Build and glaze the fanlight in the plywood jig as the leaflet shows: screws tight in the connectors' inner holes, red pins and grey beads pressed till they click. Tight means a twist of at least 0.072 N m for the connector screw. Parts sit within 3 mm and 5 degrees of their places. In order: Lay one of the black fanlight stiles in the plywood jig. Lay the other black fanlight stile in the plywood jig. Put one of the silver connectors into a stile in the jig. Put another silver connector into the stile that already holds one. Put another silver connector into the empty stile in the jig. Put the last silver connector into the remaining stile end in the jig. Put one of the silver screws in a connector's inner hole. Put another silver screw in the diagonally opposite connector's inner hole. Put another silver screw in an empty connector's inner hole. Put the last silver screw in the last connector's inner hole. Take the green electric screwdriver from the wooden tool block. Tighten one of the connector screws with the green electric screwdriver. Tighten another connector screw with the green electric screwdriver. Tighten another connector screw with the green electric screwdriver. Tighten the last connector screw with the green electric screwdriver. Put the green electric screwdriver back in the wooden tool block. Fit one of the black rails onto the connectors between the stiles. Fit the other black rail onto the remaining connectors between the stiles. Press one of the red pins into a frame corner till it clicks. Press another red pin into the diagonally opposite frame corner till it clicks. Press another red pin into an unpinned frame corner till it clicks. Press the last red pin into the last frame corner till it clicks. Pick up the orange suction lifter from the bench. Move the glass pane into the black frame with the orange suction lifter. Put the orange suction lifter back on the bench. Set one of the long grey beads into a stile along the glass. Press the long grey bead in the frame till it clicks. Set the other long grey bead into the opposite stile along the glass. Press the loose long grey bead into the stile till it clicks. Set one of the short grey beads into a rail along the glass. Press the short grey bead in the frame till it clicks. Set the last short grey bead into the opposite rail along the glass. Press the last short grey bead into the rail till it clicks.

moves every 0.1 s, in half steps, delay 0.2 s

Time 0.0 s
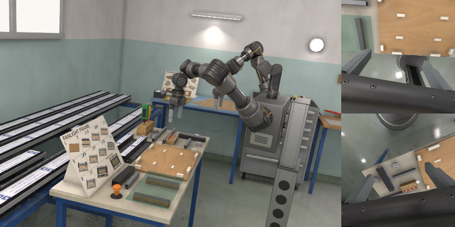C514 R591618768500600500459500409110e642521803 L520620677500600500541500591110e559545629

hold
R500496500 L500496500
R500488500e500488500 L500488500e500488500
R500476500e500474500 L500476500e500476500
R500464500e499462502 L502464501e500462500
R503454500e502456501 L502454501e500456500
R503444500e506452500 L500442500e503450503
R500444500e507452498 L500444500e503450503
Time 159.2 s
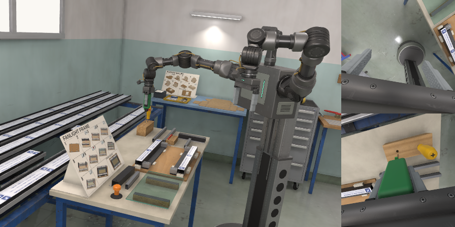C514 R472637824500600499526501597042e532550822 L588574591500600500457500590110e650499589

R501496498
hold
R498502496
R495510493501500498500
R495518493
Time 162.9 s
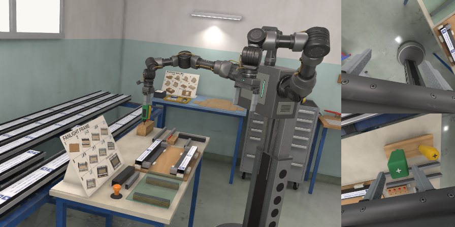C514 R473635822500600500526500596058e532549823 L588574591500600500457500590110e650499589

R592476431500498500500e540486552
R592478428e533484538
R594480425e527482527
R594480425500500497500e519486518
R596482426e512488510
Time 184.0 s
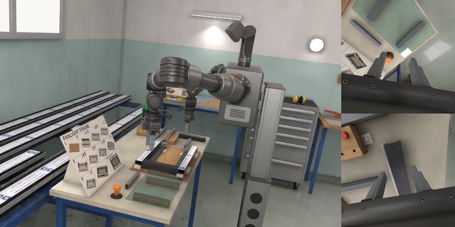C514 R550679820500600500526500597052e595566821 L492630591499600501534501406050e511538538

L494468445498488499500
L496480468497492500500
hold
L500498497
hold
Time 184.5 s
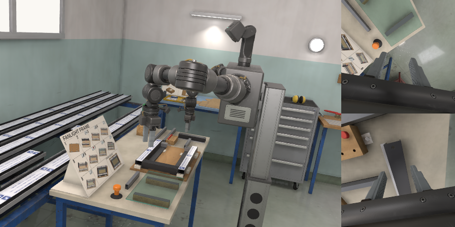C514 R550679820500600500526500596052e595566821 L490620574500600501546501411050e524538526

hold
R505514497
R511530496
R510542498
R506544500
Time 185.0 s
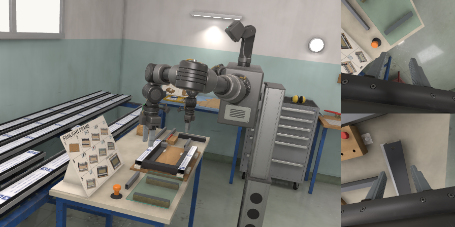C514 R551680820500600500526500596052e594567821 L490620574499600500547500412050e524538526

R501540498
R500528500
R500514500
hold
hold
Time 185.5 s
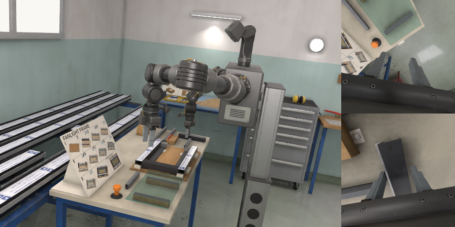C514 R552690820500600500526500596052e591572820 L490620574499600500547500412050e524538526

R500500500500500500460
R500500500500500500460
R498500499500500500460
R500500500500500500460
R500500500499500502490
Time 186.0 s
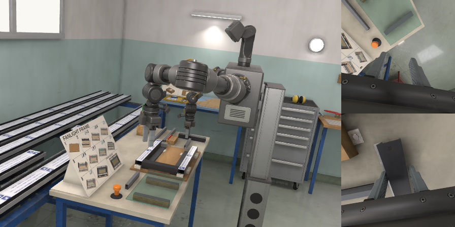C514 R552690820500600500526500596039e591572820 L490620574499600500547500412050e524538526

R500500500499500502490
R500500500500500500490
hold
hold
hold
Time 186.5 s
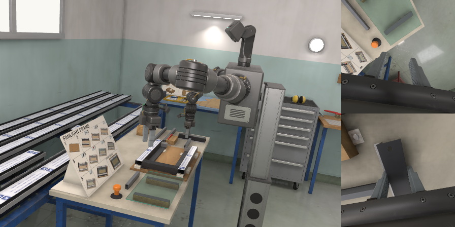C514 R552690820500600500526500597038e591572820 L490620574499600500547500412050e524538526

hold
R500474500
R500450497
R495434488
R489434473500500500500
R474446444
R462464418 L498500499
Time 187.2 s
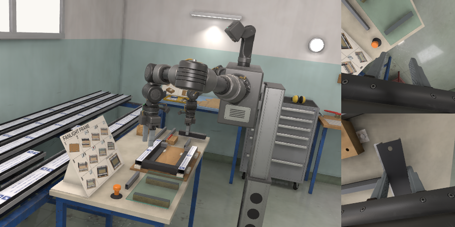C514 R552682819500600500526500596038e595568821 L490620574499600500547500412050e524538526

R450478401
R447484395
R448488391
R451490391e410506474
R449488390e399502465
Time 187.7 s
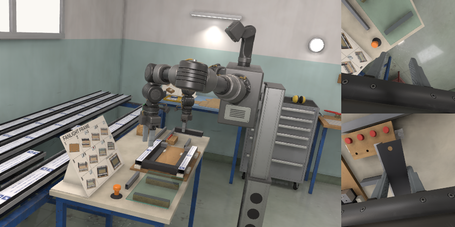C514 R542673799499600500526500597038e586567820 L490620574499600500547500412050e524538526

R449488392
R448490391
R450494395
R458498410500498500500
R467504428
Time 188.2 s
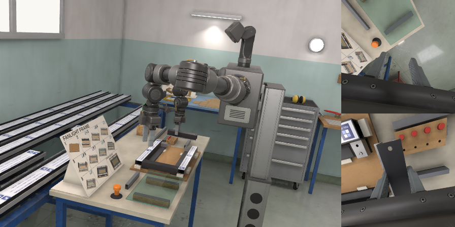C514 R529671771500600500526500596038e562568811 L490620574499600500547500412050e524538526

R477514452
R488522474
R496518489
hold
hold
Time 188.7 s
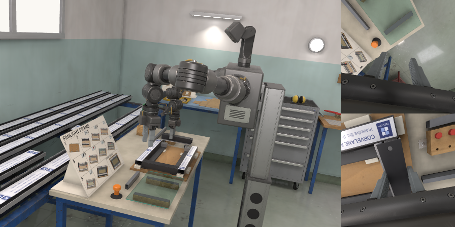C514 R521673755500600500526500597038e547572800 L490620574499600500547500411050e524538526

hold
hold
R500500500500500503500
R499504502502500507500
R500506500
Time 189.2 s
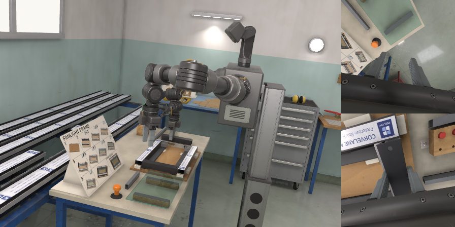C514 R521674754499600500525500597038e547573800 L490620574499600500547500412050e524538526

R503508500500500503500
R504506498
R507506498
R504504498500500497500
R503506500498500496500
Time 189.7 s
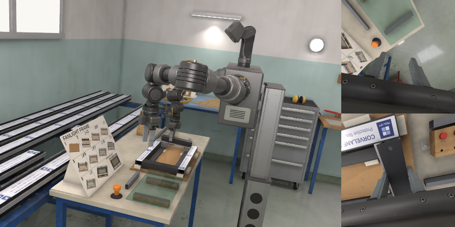C514 R521676754496600501526500597038e548575800 L490620574499600500547500412050e524538526

R502508501498500493500
R500510500498500493500
R500512500
R501512498
R500512500
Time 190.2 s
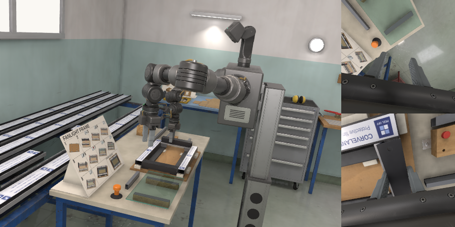C514 R521678754500600500526500597038e547576799 L490620574499600500547500412050e524538526

R500510500
R500510500
R500510500
R502510501
R502510501
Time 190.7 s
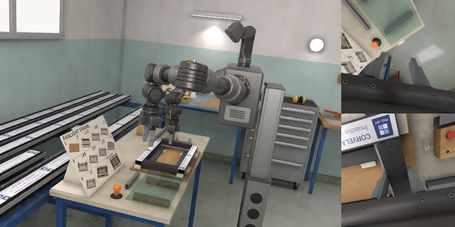C514 R521682754500600500525500597038e547578799 L490620574499600500547500412050e524538526

R501510498e497504495
R501512498e495502493
R500512500
R500510500
R501506498
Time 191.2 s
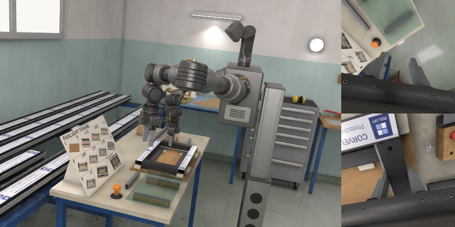C514 R521685754500600500526500597038e547579798 L490620574499600500547500412050e524538526

R501504498
hold
hold
R500500500
R500500500500500500510
R500498500500500500509
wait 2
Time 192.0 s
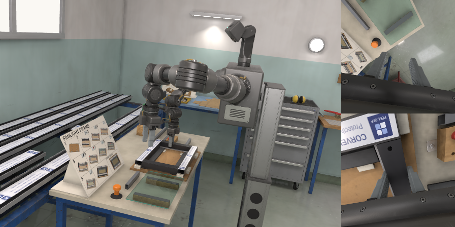C514 R521686754500600500525500597038e546580797 L490620574499600500547500412050e524538526

R501496498
R500478500
R499456502
R498446509500508500500
R499450520500522500478
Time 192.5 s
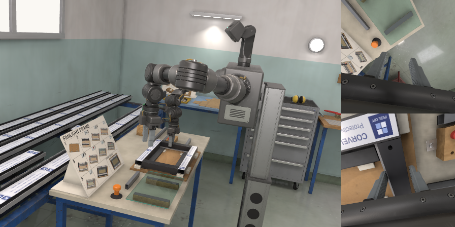C514 R521684754500600500525500597047e546579798 L490620574499600500547500412050e524538526

R495470543500544500500
R490488565500564500500
R487500581498580499500
R488504586500588500500e541494529
R489506582500584500500
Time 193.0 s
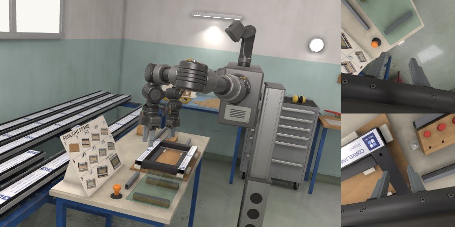C514 R520674762500600500551500586031e552573803 L490620574499600500547500412050e524538526

R489506572500572500500
R492506556500556500500
R494506539500540500500
R498504522500522500500
hold
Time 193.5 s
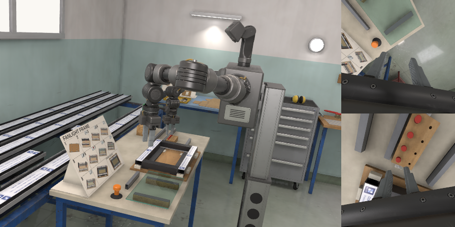C514 R517676781500600499593500536025e560573809 L490620574499600500547500412050e524538526

hold
hold
R500520497
R498540499503498500500
R500546500
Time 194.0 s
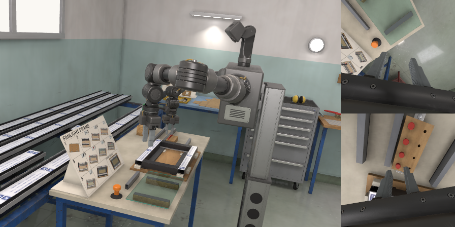C514 R517676784500600499596500526025e561573810 L490620574499600500547500412050e524538526

R500536500500500500500
R500520500
R502508501
hold
R500500500500500500475
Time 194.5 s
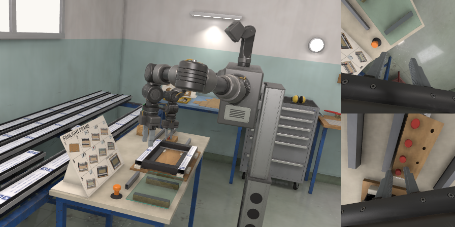C514 R517685783500600500596500527025e559579807 L490620574499600500547500412050e524538526

hold
hold
hold
hold
hold
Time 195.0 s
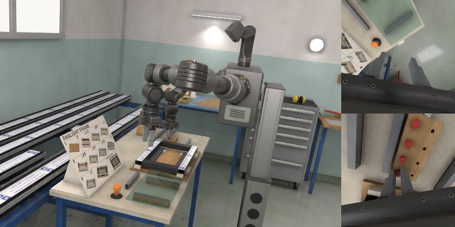C514 R517685784500600500596500527012e559579807 L490620574499600500547500412050e524538526

R500476500
R498454499
R496442489502496501500
R493442474500492500500e489462501
R484452447500486500500e469470487
R475464424500478500500
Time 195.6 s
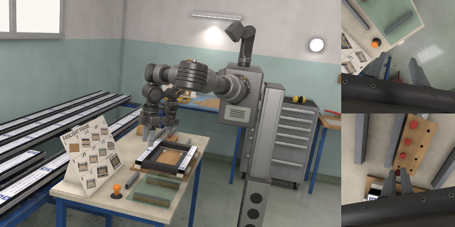C514 R516678783499600500596500528012e561575809 L490620574499600500547500412050e524538526

R469476409501474498500
R469482412501474498500
R477492428500480500500
R484504450498486499500
R493520474498492499500
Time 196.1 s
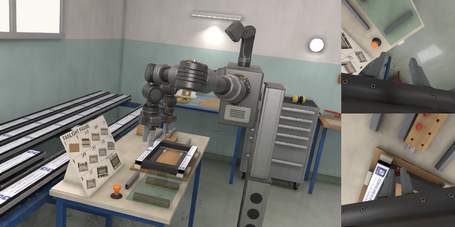C514 R511669765500600501590500545012e549571802 L490620574499600500547500412050e524538526

R496528489
R500522497
R500510500
hold
hold
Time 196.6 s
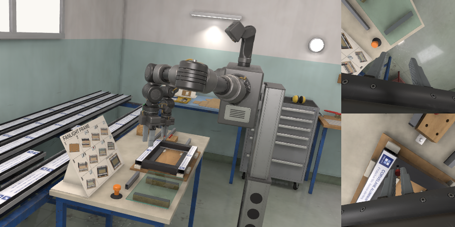C514 R508673758500600500586500551012e544574797 L490620574499600500547500411050e524538526

hold
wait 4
R500500500
R499502502
R499504502
R500508500
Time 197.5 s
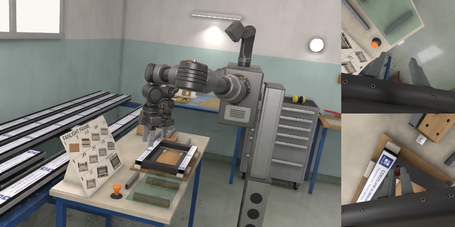C514 R508673758500600500586500551012e544574797 L490620574499600500547500412050e524538526

R500510500
R500510500
R500510500
R502512501
R502512501
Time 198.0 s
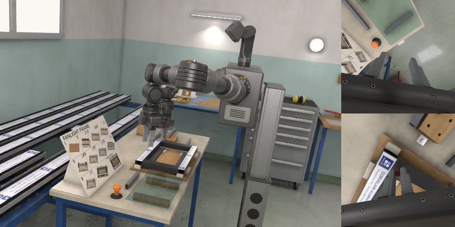C514 R508675758500600500586500551012e544575796 L490620574499600500547500412050e524538526

R502512501
R502510501
hold
hold
hold
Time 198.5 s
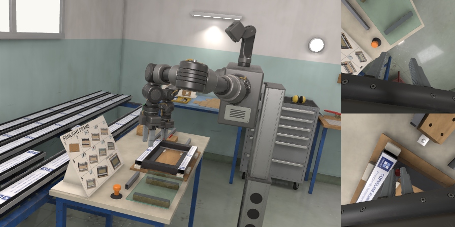C514 R508677758500600500586500551012e544577796 L490620574499600500547500412050e524538526

R502508501
R502514501
R502516501
R502518501500500500500
R502520501
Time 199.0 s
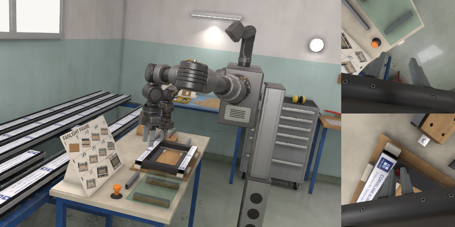C514 R508678758500600500586500551012e544578796 L490620574499600500547500412050e524538526

R502520501
R502516501
hold
hold
R502506501
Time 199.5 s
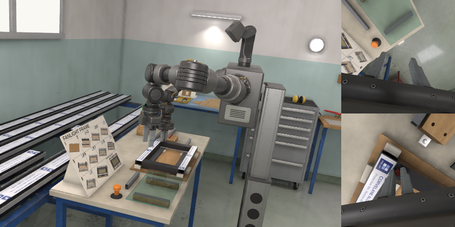C514 R508680758500600500586500551012e544579796 L490620574499600500547500412050e524538526

R502502501500500500510
R502502501500500500508
hold
hold
R500494500
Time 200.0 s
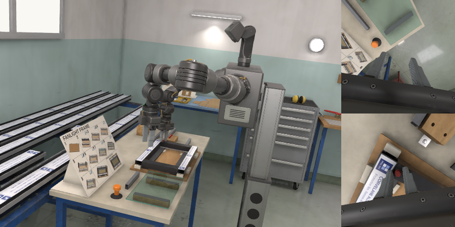C514 R508680758499600500586500551020e544579796 L490620574499600500547500412050e524538526

R500476500
R500456506498500499505
R509458526498506499500e516468521
R517474551500512500500e533474533
R527496583500518500500e552486544
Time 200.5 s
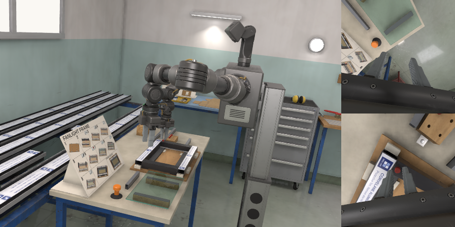C514 R508675759500600500586500550025e545576797 L490620574499600500547500412050e524538526

R533508604500522500500e565492550
R535514610500524500500
R532514602500524500500
R525512579500518500500
R518508554500512500500
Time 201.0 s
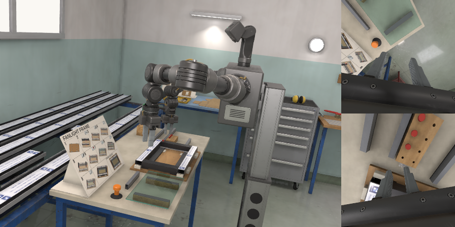C514 R516675781500600500594500534025e558572807 L490620574499600500547500412050e524538526

R508504528
R504502508
hold
hold
hold
R500520500500502500500
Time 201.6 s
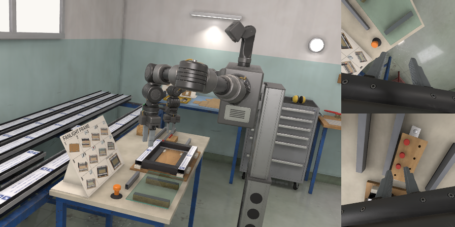C514 R519676791500600500596500527025e565573812 L490620574499600500547500412050e524538526

R500540500
R500546500
R500536500
R500520500
hold
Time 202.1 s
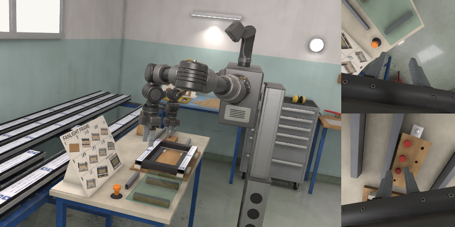C514 R519683791500600500596500527025e564576810 L490620574499600500547500412050e524538526

hold
R500500500500500500475
R500500500
hold
hold
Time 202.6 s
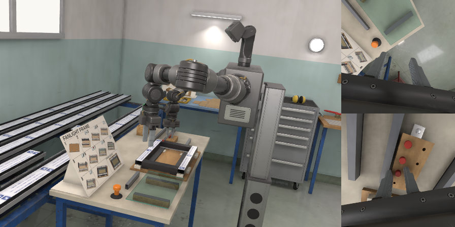C514 R519685791500600500596500526021e563578810 L490620574499600500547500412050e524538526

hold
hold
R500472500
R500448497
R501436480502494501500
R505446457500488500500e493468502
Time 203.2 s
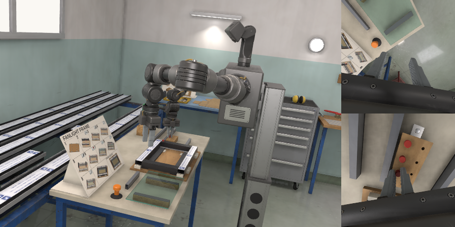C514 R519682791500600500596500527012e564577810 L490620574499600500547500412050e524538526

R506458424501478498500
R506472396500470497500
R506480377500466500500
R508484371500464500500
R510488373498464499500e424502447
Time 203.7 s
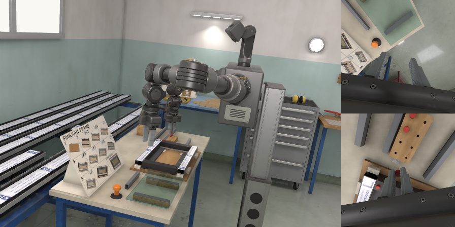C514 R520671774500600500591500542012e561571810 L490620574499600500547500412050e524538526

R510494373498464499500
R508498371500464500500
R508500371500464500500
R507500370498462499500
R508500371498464499500e415494390
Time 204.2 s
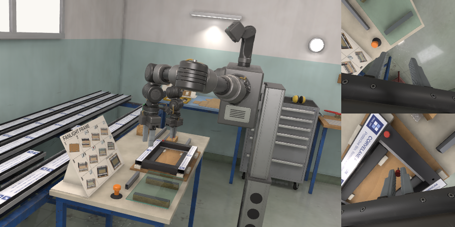C514 R522669742499600500573500569012e542573795 L490620574499600500547500412050e524538526

R510500370500464500500e417490375
R510500373500464500500e429494370
R510500373500464500500e445508373
R508498371500464500500e451496365
R510500373500462500500e459484359
